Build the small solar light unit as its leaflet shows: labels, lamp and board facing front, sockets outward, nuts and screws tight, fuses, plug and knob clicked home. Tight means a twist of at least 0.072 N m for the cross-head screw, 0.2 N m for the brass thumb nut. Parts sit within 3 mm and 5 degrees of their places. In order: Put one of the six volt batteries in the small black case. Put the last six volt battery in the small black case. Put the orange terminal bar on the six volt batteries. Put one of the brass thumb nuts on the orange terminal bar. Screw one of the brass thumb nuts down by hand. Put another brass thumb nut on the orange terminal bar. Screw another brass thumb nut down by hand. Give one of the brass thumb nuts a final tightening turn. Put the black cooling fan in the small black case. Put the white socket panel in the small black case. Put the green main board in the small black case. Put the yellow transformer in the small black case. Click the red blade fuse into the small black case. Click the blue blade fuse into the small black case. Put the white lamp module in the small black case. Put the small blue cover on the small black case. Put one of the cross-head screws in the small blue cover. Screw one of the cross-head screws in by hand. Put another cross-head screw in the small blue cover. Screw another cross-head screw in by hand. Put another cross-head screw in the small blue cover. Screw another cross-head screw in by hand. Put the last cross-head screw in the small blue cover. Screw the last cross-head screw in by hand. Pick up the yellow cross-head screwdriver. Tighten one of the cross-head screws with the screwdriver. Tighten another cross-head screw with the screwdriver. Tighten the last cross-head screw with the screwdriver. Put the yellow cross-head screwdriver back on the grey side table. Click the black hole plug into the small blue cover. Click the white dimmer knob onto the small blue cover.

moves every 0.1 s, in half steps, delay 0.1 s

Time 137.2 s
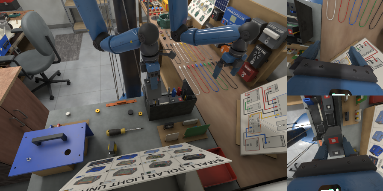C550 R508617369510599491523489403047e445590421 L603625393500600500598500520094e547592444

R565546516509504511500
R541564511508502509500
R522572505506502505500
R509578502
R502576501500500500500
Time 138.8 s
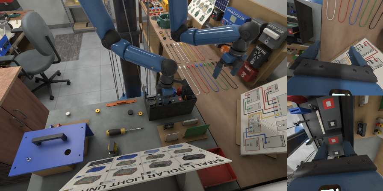C550 R524654372500600500521500402047e458586416 L603625393500600500598500520094e547592444

R501500498
R505506497
R504508498
R502506501
R500504500
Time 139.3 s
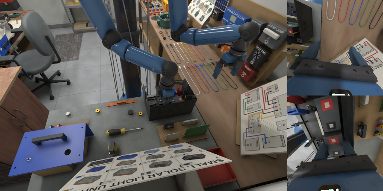C550 R525656372500600500521500402047e459585415 L603625393500600500598500520094e547591444

R500504500
hold
R499496502
hold
hold
R502502501
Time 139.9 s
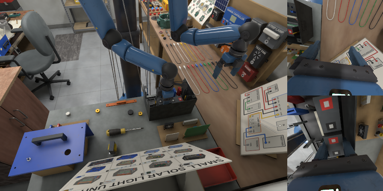C550 R525658372500600500521500402047e459585415 L603625393500600500598500520094e547592444

R502510501
R500510500
R500504500
R500500500
hold
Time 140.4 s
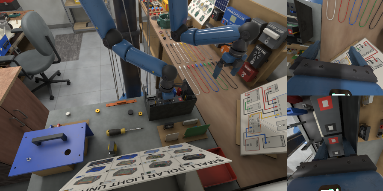C550 R525660372500600500521500402047e460584414 L603625393500600500598500520094e547591444

hold
R499502502500500500510
R499502502500500500507
hold
hold
hold
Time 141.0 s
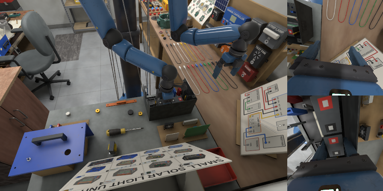C550 R525661372500600500521500402054e460584414 L603625393500600500598500520094e547591444

hold
R500490500
R500476500
R500460500
R499448502
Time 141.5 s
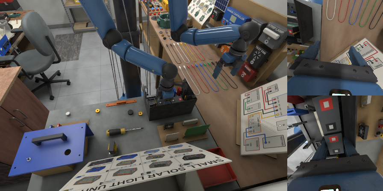C550 R525657372500600500521500402054e460585415 L603625393500600500598500520094e547591444

R493438502
R482428506
R460434510500500500480
R436454516
R415478522
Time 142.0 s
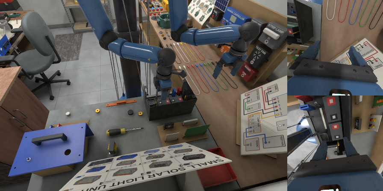C550 R519640373501600500521500402054e454587418 L603625393500600500598500520094e547591444

R399498527
R390512530
R389516529
R389518529
R392520529
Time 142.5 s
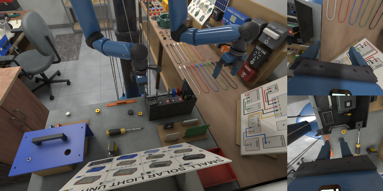C550 R491640381501600500521500402034e433594431 L603625393500600500598500520094e547591444

R397532528
R404550526
R418570522
R439588516
R460592510
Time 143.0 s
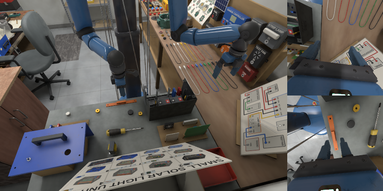C550 R465655388501600500521500402034e415593449 L603625393500600500598500520094e547591444

R478582505
R490564502
R496542502
R499522502
R500506500
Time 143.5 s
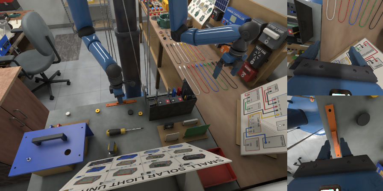C550 R460673389500600500521500402034e415592452 L603625393500600500598500520094e547591444

hold
hold
R500500500
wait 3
R503510500500502500500
R504522501500504500500
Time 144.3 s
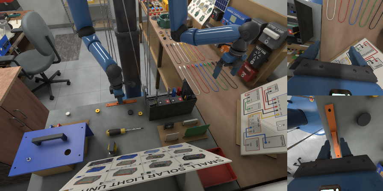C550 R460673389500600500521500402034e415592452 L603625393500600500598500520094e547591444

R504524501
R503520500
R500510500
hold
R499500502
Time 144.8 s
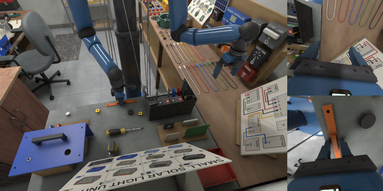C550 R461678389500600500519500402034e416593450 L603625393500600500598500520094e547591444

R499500502500500500466
R500500500
hold
hold
hold
hold
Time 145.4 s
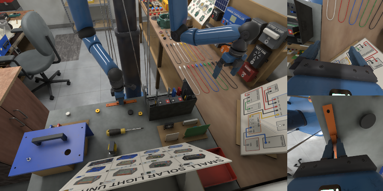C550 R461678389500600500519500402013e416593450 L603625393500600500598500520094e547591444

hold
hold
R500484500
R500462500
R500432500
R502406501
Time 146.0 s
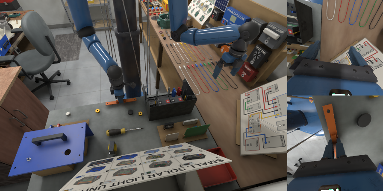C550 R461672389500600500519500402013e415592451 L603625393500600500598500520094e547591444

R504392501
R511390499
R529396493
R550406487
R574426484
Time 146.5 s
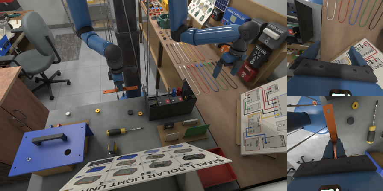C550 R466643389500600499519499402013e414592451 L603625393500600500598500520094e547591444

R593448480
R606472477
R612490477500498500500
R612500477
R612502477
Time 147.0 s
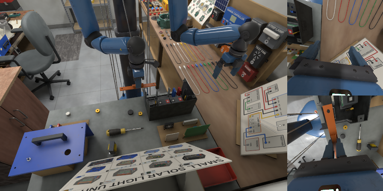C550 R493634383499600500520500402013e430594433 L603625393500600500598500520094e547592444

R612504477
R612506477
R609510477500498497500
R603516478
R584530482
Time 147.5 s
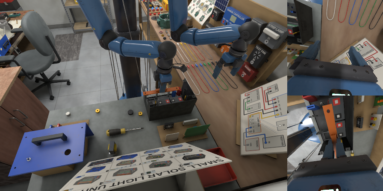C550 R523636376499600500521500402013e454588419 L603625393500600500598500520094e547592444

R557540488
R529538493
R510528498
R501516498
hold
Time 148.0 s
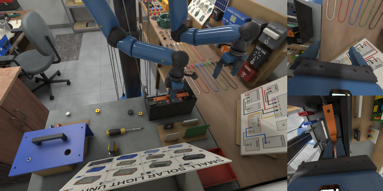C550 R535645374500600500521500402013e465582414 L603625393500600500598500520094e547592444

hold
hold
hold
hold
R500504500
R500510500
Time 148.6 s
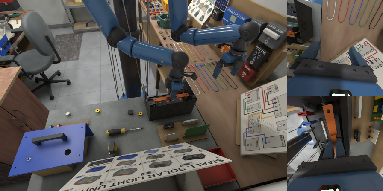C550 R535645374500600500521500402013e465582414 L603625393500600500598500520094e547591444

R500510500
R500510500
R500510500
R500508500
R499504502
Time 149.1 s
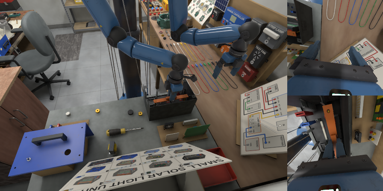C550 R535648374500600500521500402013e466581414 L603625393500600500598500520094e547591444

hold
hold
hold
R500508500
R500518500
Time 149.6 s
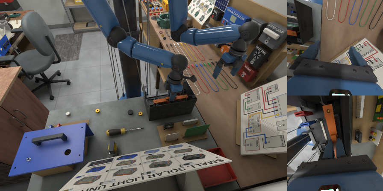C550 R535649374500600500521500402013e466581414 L603625393500600500598500520094e547591444

R500516500
R500512500
hold
hold
R497502500500500500511
hold
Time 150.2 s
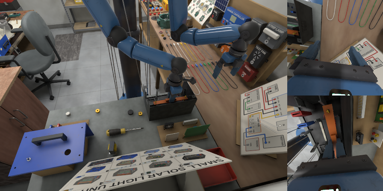C550 R535652374500600500521500402013e466581413 L603625393500600500598500520094e547591444

hold
hold
hold
R500500500
R500496500
R500482500500498500500
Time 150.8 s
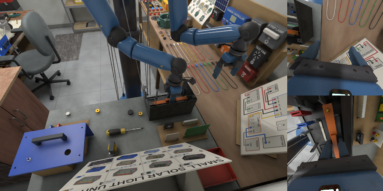C550 R534653374500600500521500402024e466581413 L603625393500600500598500520094e547592444

R497464500500492500500
R487448500501474498500
R476440498501452496520
R465448494500428494500
R457464492498412493500
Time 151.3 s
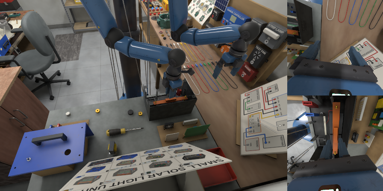C550 R531640373503600500547499412025e462583415 L603625393500600500598500520094e547591444

R454480492498404493500
R454490492497404492500
R453498494495404493500
R454504495492404494500
R456508494492404491500
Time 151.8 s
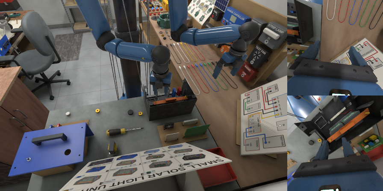C550 R518636371509600502598491484044e451588418 L603625393500600500598500520094e547591444

R456508494492404491500
R454508492489404491500
R454510492487406491500
R456510494485406490500
R456510494485406490500
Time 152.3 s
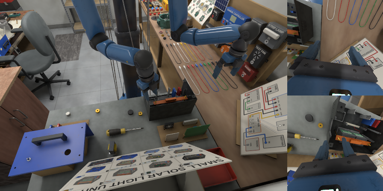C550 R505639370516599503571486569044e440592423 L603625393500600500598500520094e547591444

R454516495485406490500
R456524494482406490500
R460540495482418490500
R469558497485434493500
R479576497491458495500
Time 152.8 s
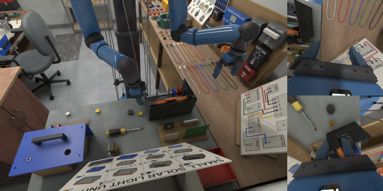C550 R494647368523597505494496600044e432593428 L603625393500600500598500520094e547591444

R488588498494478498500
R497590500
R500580500
R500556500500500500500
R500532500
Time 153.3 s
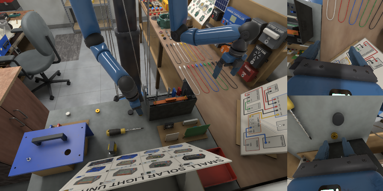C550 R492670368523597505479500598044e432593428 L603625393500600500598500520094e547591444

R500516500
hold
hold
hold
hold
R498510499
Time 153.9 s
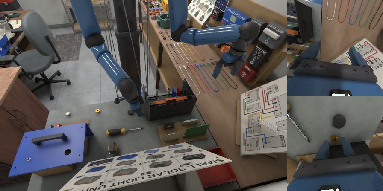C550 R492673368524597505479500598044e433593427 L603625393500600500598500520094e547591444

R497522497
R497522497
R498518499
R500510500
hold
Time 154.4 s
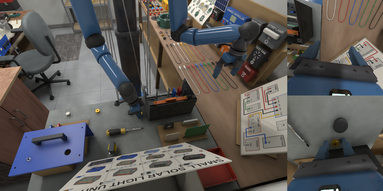C550 R491678367524597505479500598044e434593425 L603625393500600500598500520094e547591444

hold
R500500500500500500460
R500500500500500500460
R500500500500500500460
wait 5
R500500500500500500467
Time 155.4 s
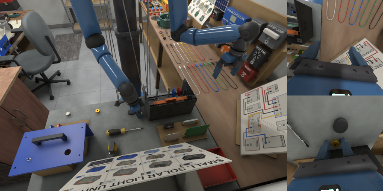C550 R491678367524597505479500598033e434593425 L603625393500600500598500520094e547591444

hold
hold
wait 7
R500484500
R500462500
R500432500
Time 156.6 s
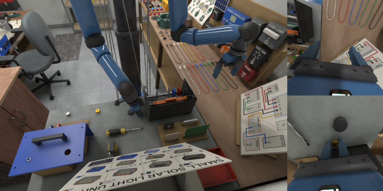C550 R491676367523597505479500598025e434593426 L603625393500600500598500520094e547592444

R502406501
R500392503
R504388501
R519402503
R537422506
